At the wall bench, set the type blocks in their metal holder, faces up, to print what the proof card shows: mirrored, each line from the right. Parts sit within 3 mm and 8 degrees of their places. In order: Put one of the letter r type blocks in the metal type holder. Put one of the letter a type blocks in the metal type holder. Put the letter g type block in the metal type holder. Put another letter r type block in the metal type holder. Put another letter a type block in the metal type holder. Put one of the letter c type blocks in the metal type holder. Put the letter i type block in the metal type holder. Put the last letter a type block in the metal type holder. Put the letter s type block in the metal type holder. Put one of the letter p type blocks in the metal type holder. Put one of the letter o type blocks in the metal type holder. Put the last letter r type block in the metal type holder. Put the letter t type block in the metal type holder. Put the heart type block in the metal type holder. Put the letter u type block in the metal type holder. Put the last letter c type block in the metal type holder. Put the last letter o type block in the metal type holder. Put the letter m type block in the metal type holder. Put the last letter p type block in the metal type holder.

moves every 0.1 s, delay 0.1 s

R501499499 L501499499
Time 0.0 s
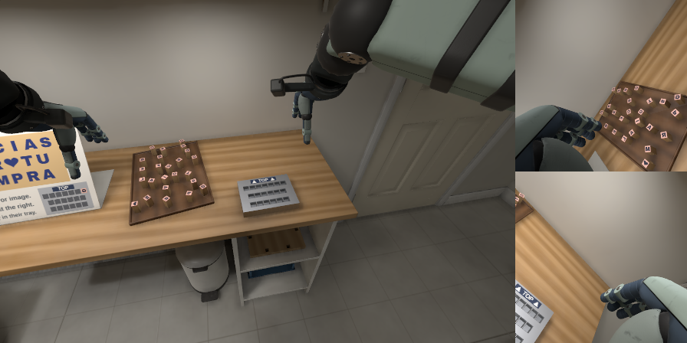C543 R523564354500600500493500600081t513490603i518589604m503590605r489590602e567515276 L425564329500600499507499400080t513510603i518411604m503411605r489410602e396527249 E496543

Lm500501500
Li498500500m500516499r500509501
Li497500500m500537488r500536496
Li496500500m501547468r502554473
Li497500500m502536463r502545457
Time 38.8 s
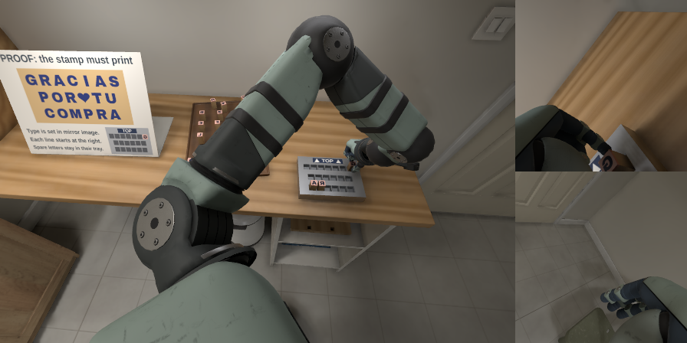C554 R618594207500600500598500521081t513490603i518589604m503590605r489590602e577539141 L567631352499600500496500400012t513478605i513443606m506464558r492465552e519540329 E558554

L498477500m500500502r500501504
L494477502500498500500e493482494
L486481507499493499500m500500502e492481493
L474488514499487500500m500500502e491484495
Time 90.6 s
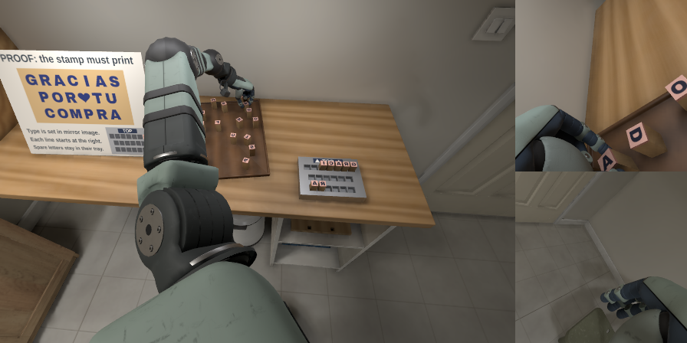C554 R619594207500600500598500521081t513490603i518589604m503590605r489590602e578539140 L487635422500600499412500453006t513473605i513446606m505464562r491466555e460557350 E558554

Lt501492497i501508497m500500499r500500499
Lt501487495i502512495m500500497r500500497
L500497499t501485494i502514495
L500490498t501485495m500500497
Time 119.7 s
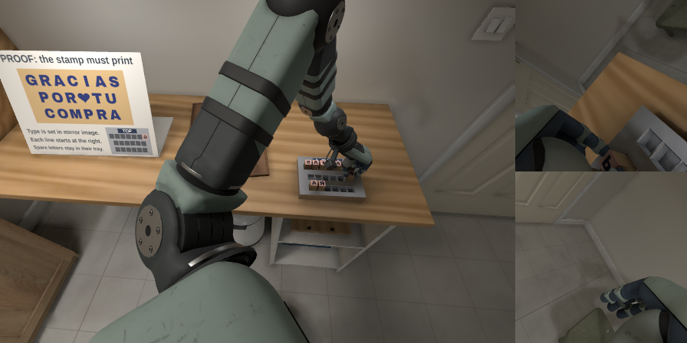C554 R618594207500600500598500521081t513490603i518589604m503590605r489590602e577539141 L564632343502600498400502504005t513473604i513449605m506462553r492464547e511526325 E558554

hold
Lt500493498i501507498
Lt500501500i500501500
Li500499500
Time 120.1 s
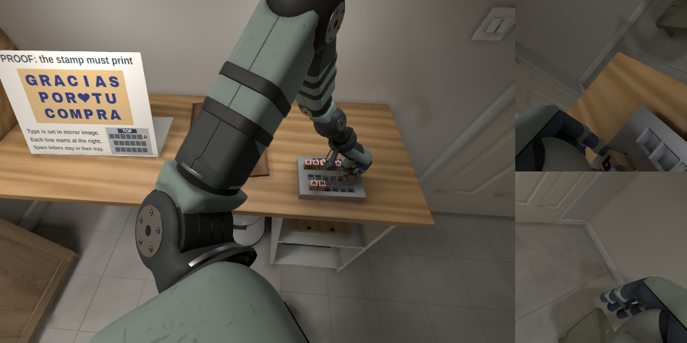C554 R618594207500600500598500521081t513490603i518589604m503590605r489590602e577539141 L564632343502600498400502504005t513473604i513448606m506462553r492464547e511526325 E558554

Lt500501500
L499500499
Lt500501500i500499500
Lt500504500i499497500
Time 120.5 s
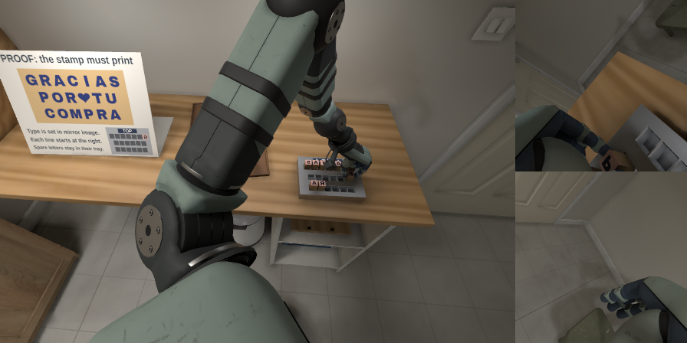C554 R618594207500600500598500521081t513490603i518589604m503590605r489590602e577539141 L564632343501600498400502504008t513475604i513447606m506462553r492464547e511526325 E558554

Li499496500
Lt500502500m500500501r500500501
Li500499499m500500502r500501504
L499496500m500502506r500502506
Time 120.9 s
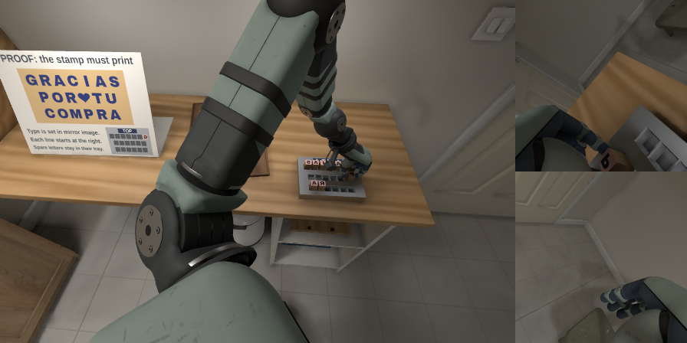C554 R618594207500600500598500521081t513490603i518589604m503590605r489590602e577539141 L564632343501600498400501504013t513478604i512443606m506462553r492464547e511526325 E558554

L499490500m500501507r500501506
L499483500r500501505
L499477500m499499504r500500503
L495478504500497500500m499500502
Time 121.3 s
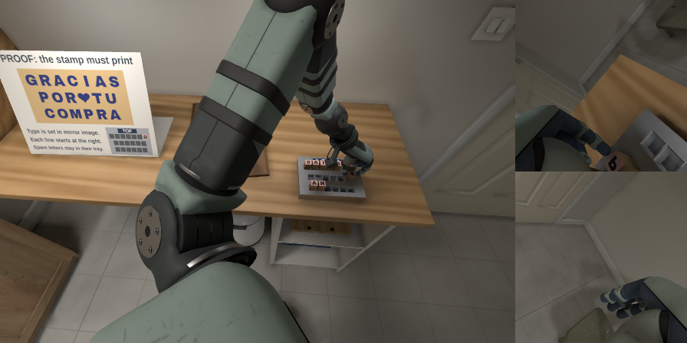C554 R618594207500600500598500521081t513490603i518589604m503590605r489590602e577539141 L564629343502600498400502504012t513478604i512443605m506464560r492466554e510524323 E558554

L489484510500493500500m500500502
L482492519500486500500m500500501
L474497529500480500500
L467499537500475500500
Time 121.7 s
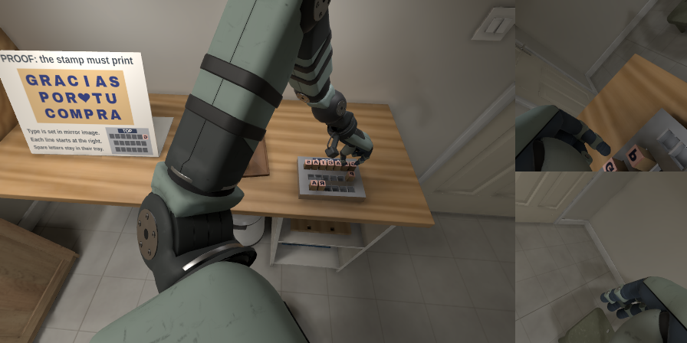C554 R618594207500600500598500521081t513490603i518589604m503590605r489590602e577539141 L560622347502600498400502494012t513478604i512443605m505464562r492466555e505519321 E558554

L462499542500471500500
L460499544501469500500
L459500545501469501500
L459499545500469501500
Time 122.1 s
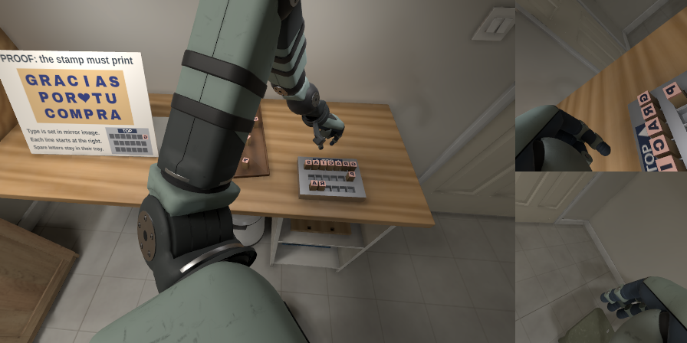C554 R618594207500600500598500521081t513490603i518589604m503590605r489590602e578539141 L543622366502600499413501450012t513478604i512443605m505464562r492466555e497517323 E558554

L460499545500469500500
L460500544500469500500
L460501545501469501500
L459501545500468501500
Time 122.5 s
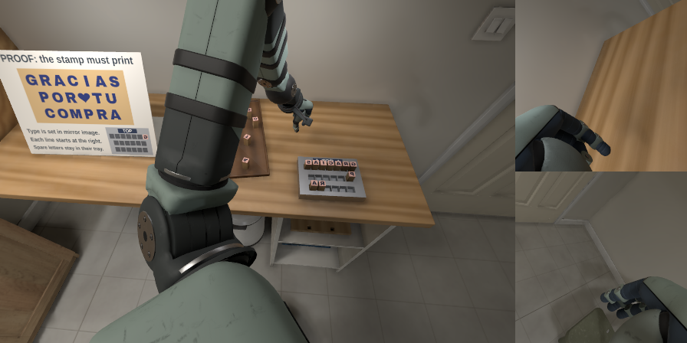C554 R619594207500600500598500521081t513490603i518589604m503590605r489590602e578539141 L529622382502600499439501421012t513478604i512443605m505464562r492466555e495518325 E558554

L460501544500468500500
L460501544500469500500
L460502544500469501500
L459503544500469501500
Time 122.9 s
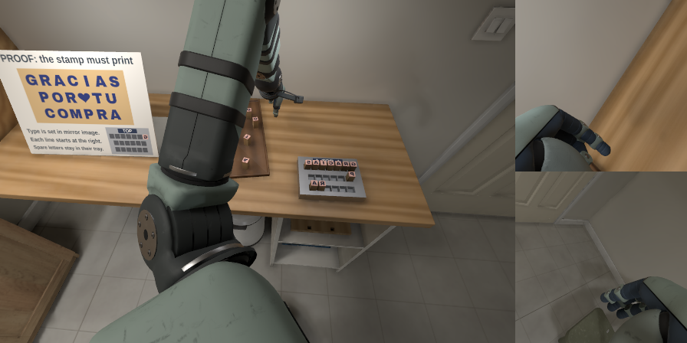C554 R619594207500600500598500521081t513490603i518589604m503590605r489590602e578539141 L510623403501600500486500401012t513478604i512443605m505464562r492466555e495524332 E558554

L460504544500469500500
L462505542500470500500
L466507537501473501500
L473509529501479501500
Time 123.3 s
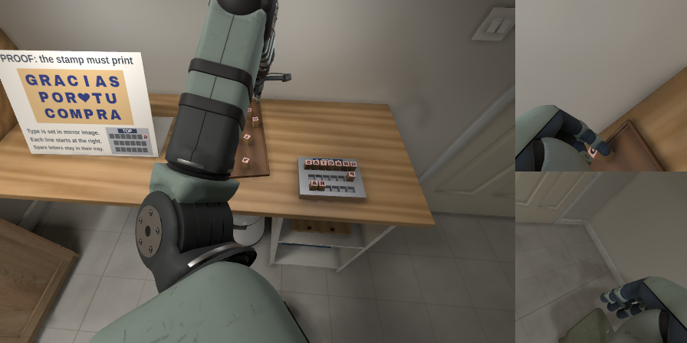C554 R618594207500600500598500521081t513490603i518589604m503590605r489590602e578539141 L495625419501600499525499403012t513478604i512443605m505464562r492466555e494533339 E558554

L481511520500486500500
L488509511500492500500
L495504504501496500500
hold
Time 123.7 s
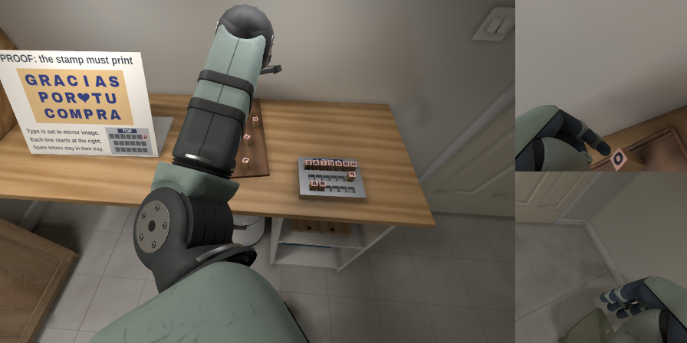C554 R618594207500600500598500521081t513490603i518589604m503590605r489590602e578539140 L486629429500600499548499412012t513478604i512443605m505464562r492466555e494544345 E558554

hold
hold
hold
hold
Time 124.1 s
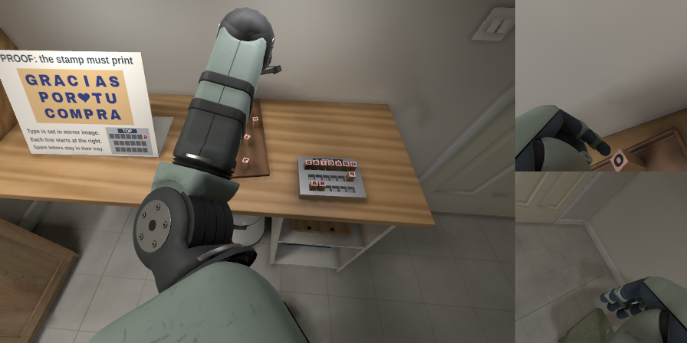C554 R618594207500600500598500521081t513490603i518589604m503590605r489590602e578539140 L486629429500600500548500412012t513478604i512443605m505464562r492466555e494544345 E558554

L500499498
hold
L500499498
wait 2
L497501503t500502500i500499500
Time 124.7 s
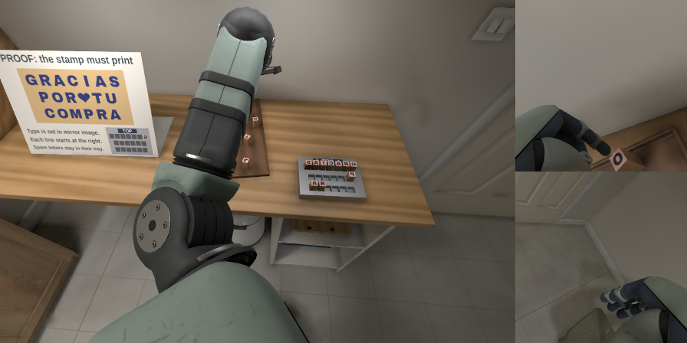C554 R618594207500600500598500521081t513490603i518589604m503590605r489590602e578539140 L486629429500600500548500412012t513478604i512443605m505464562r492466555e494544345 E558554

L495503507499501500500
L495508505
L497511502
L499511499
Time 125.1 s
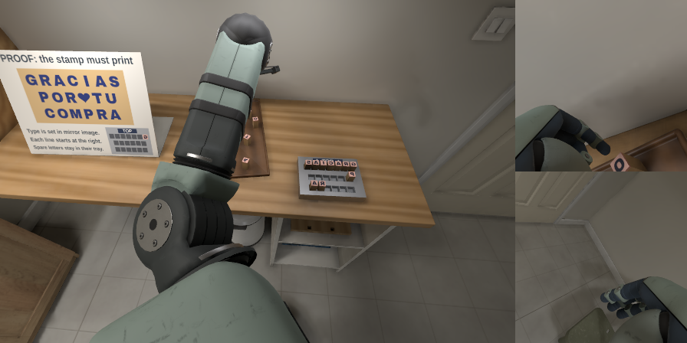C554 R618594207500600500598500521081t513490603i518589604m503590605r489590602e578539140 L485632431500600499547499412014t512480604i513442605m505464562r492466555e493548346 E558554

L500509499
hold
L500501499
hold
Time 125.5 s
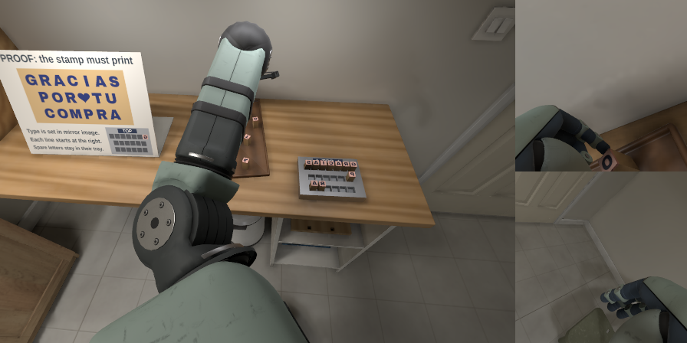C554 R618594207500600500598500521081t513490603i518589604m503590605r489590602e578539140 L485635431500600499547499412015t512480604i513442605m505464562r492466555e493550347 E558554

hold
Lt500498500
Lt500495500i500504500
Lt500495500
Lt500495500
Lt500496500i500504500
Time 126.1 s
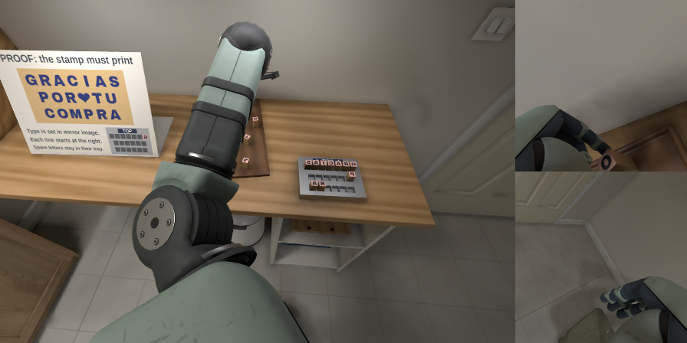C554 R618594207500600500598500521081t513490603i518589604m503590605r489590602e578539140 L485635431500600499547499412009t513476604i513445605m505464562r492466555e493550347 E558554

Lt500496500i500504500
Lt500496500
L499499499t500497499
Lt501492497i501508497m500500498r500500498
Lt501487495i502513495m500500497
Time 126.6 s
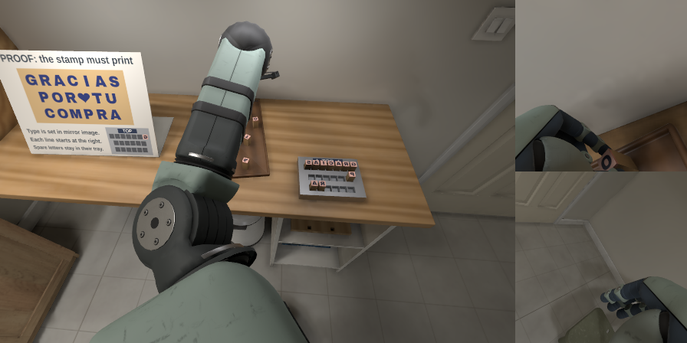C554 R618594207500600500598500521081t513490603i518589604m503590605r489590602e578539140 L485635431500600499547499412005t513473605i513447606m505464562r492466555e493549347 E558554

L499498499r500500497
L499490499t501486496i502513496m500500497
L499481499r500500498
L500471498m500500497r500500498
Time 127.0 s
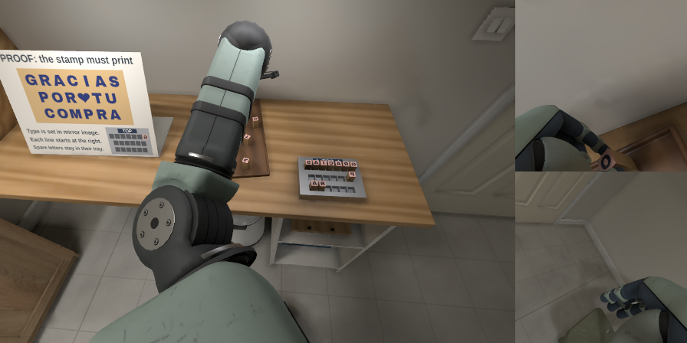C554 R618594207500600500598500521081t513490603i518589604m503590605r489590602e578539140 L485634431500600499547499412004t513472604i513448605m505464559r492466552e493549347 E558554

L501465496r500500498
L506467491500501500500
L513476483500503500500m500500497r500499498
L522487472500505500500
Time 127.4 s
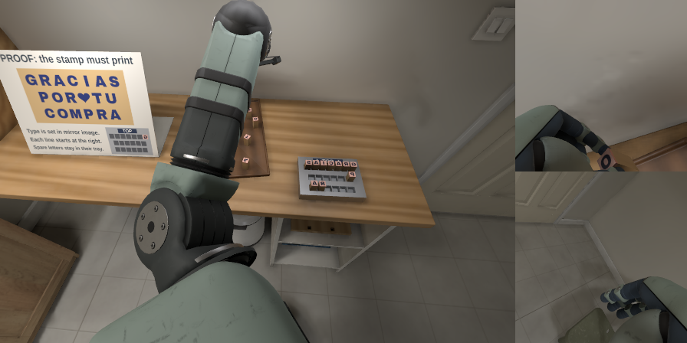C554 R618594207500600500598500521081t513490603i518589604m503590605r489590602e578539140 L486621430500600499547499412004t513472604i513448605m505464556r492466550e493540343 E558554

L530495462500506500500
L537499454500508500500m500499499r500499498
L540499449500509501500
L541499447500509500500e523479469
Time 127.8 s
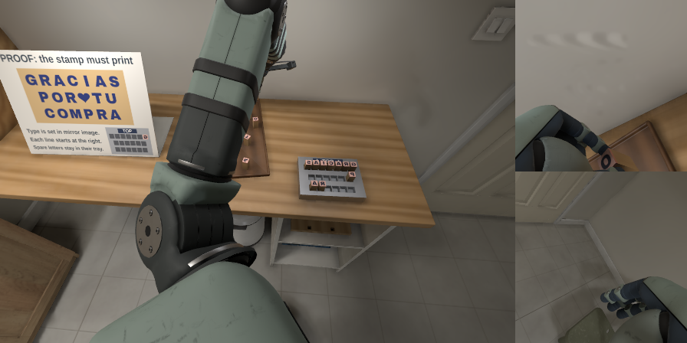C554 R618594207500600500598500521081t513490603i518589604m503590605r489590602e578539140 L498618416500600500539500408004t513472604i513448605m505463554r492465548e498529334 E558554

L541499447500508500500e523482469
L542500448500509500500
L542500448500509500500
L541500448499509500500
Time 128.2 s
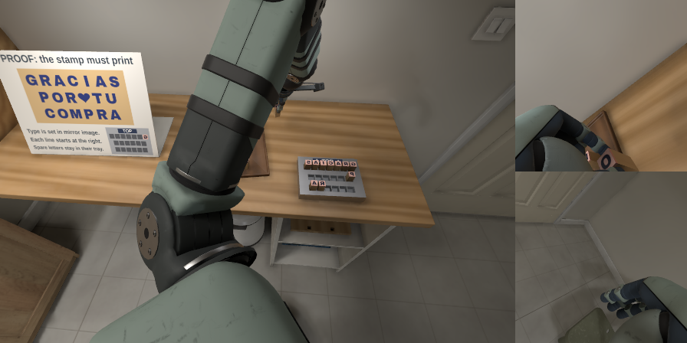C554 R618594207500600500598500521081t513490603i518589604m503590605r489590602e577539141 L516618394500600500526501404004t513472604i513448605m505463553r492464547e506520322 E558554

L541500448499509500500
L541500449500509500500
L541500449500509500500
L541500449499509500500
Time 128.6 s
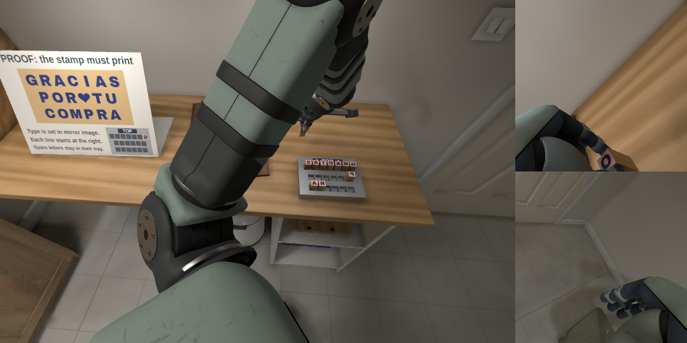C554 R618594207500600500598500521081t513490603i518589604m503590605r489590602e577539141 L536618370499600501512501401004t513472604i513448605m505463553r492464547e516516304 E558554

L540500449499509499500
L536500454500508499500
L531500461500507500500e508502483
L523505471499505500500e507504494
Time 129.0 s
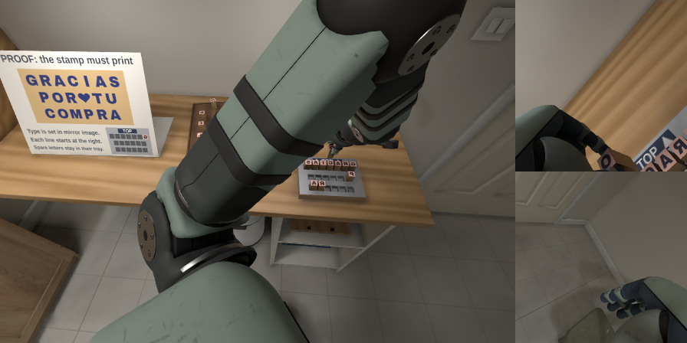C554 R618594207500600500598500521081t513490603i518589604m503590605r489590602e577539141 L551618352500600501501501400004t513472604i513448605m505463553r492464547e521516294 E558554

L514510481499503500500e509507498
L506509491
hold
hold
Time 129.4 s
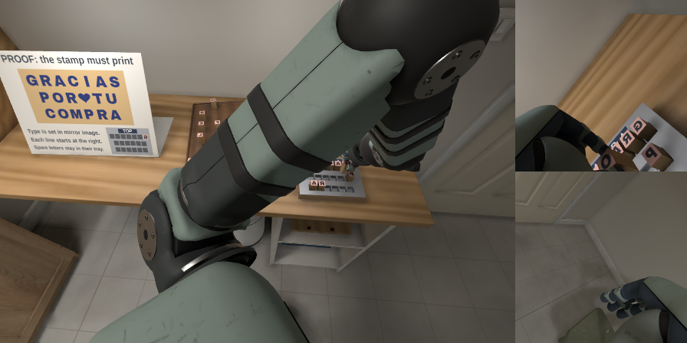C554 R618594207500600500598500521081t513490603i518589604m503590605r489590602e577539141 L559622343499600500496500400004t513472604i513448605m505463553r492464547e523518292 E558554

hold
hold
hold
L498500502
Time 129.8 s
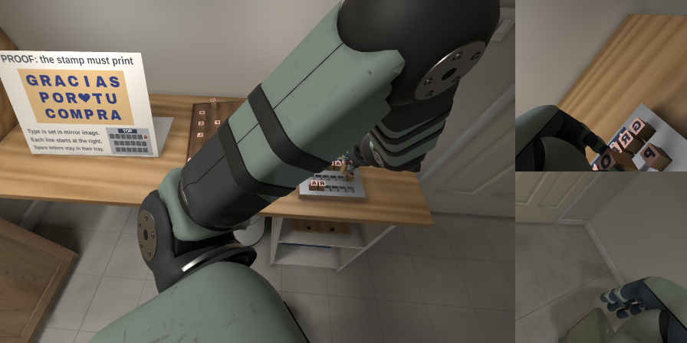C554 R618594207500600500598500521081t513490603i518589604m503590605r489590602e577539141 L559621343499600500496500400004t513472604i513448605m505463553r492464547e524518292 E558554

hold
hold
hold
L499504500501500499500
L500509499502500499500e505507507
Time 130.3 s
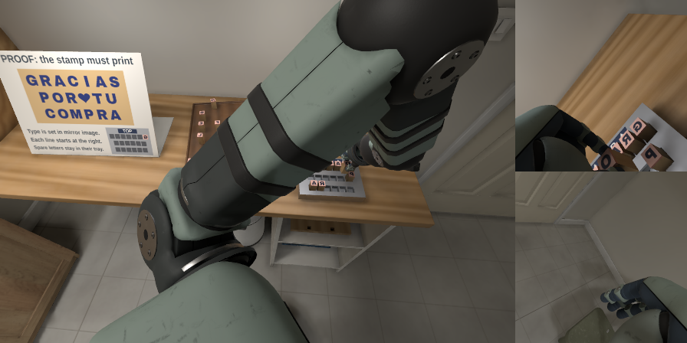C554 R618594207500600500598500521081t513490603i518589604m503590605r489590602e577539141 L558622344499600500496500400004t513472604i513448605m505463553r492464547e523518292 E558554

L500515499e507510513
L500517500e509512512
L499516500
L499512500
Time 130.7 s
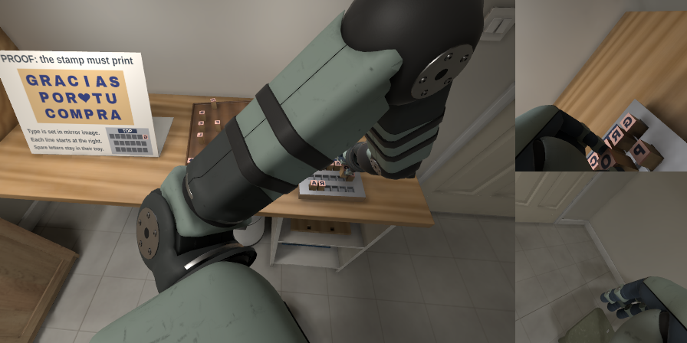C554 R618594207500600500598500521081t513490603i518589604m503590605r489590602e577539141 L559628343500600502496502400004t513472604i513448605m505463553r492464547e527522296 E558554

L498509500500500499500
L498508500
L498506501
L499505501
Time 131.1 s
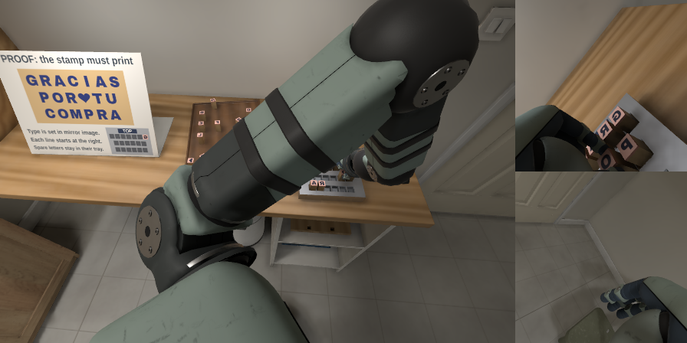C554 R618594207500600500598500521081t513490603i518589604m503590605r489590602e577539141 L559632343501600502496502400004t513472604i513448605m505463553r492464547e528524297 E558554

hold
hold
hold
Lt502490497i502510497m500500499
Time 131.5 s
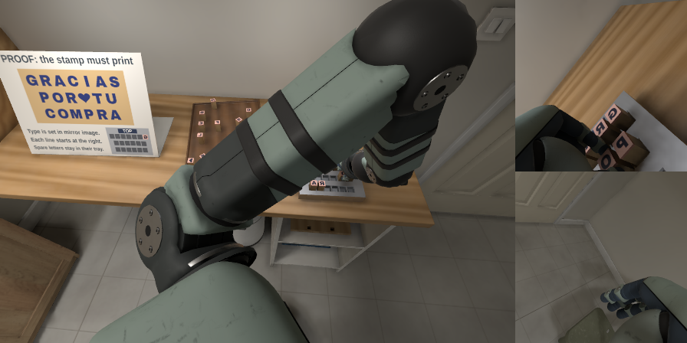C554 R618594207500600500598500521081t513490603i518589604m503590605r489590602e577539141 L559633343501600502496502400005t513473604i513447605m506463553r492464547e529525298 E558554

Lt500497499i500503499m500500499
Lt500501500i500499500m500500501
Lm500500501
Lt500501500i500499500
Li500499500
Lt500503500i500497500
hold
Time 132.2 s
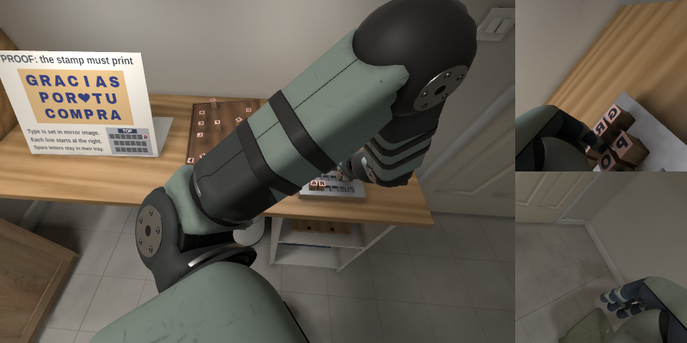C554 R618594207500600500598500521081t513490603i518589604m503590605r489590602e577539141 L559633343501600502496502400008t513474604i513445605m506463554r492464547e529525297 E558554

Li500499500
Lt500502500m500501503r500501503
L499499500
L499494500m500501505r500501504
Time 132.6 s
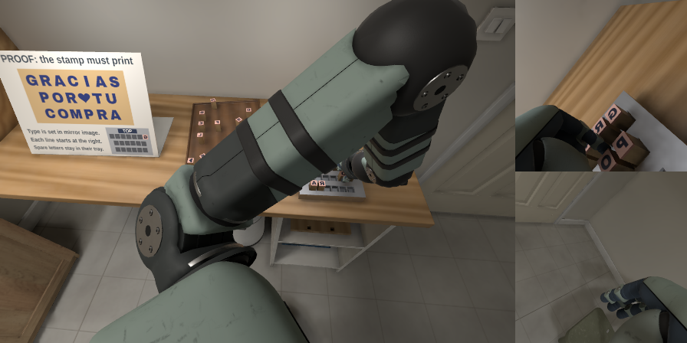C554 R618594207500600500598500521081t513490603i518589604m503590605r489590602e577539141 L559633343501600502496502400011t512477604i513444605m506463556r492465549e529525297 E558554

L499487500m500500502r500501505
L498480500m500500502
L497476501500499500500m500500502r500500504
L493479505500495500500r500500502
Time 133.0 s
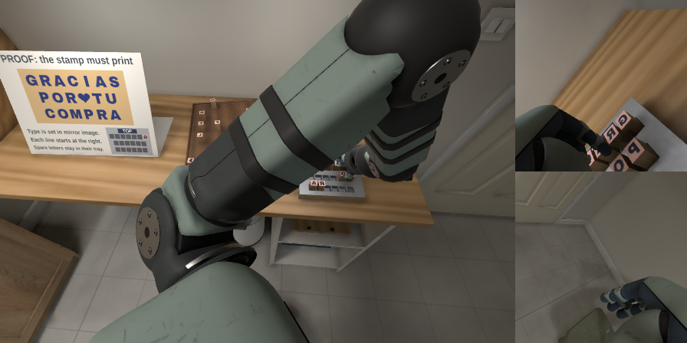C554 R618594207500600500598500521081t513490603i518589604m503590605r489590602e577539141 L559627343501600502496502400011t512478604i513444605m506464558r492466554e527522296 E558554

L488486509500490500500m500500502
L480493516500484500500m500500502
L474497522499478500500
L469500525499473500500m500500502
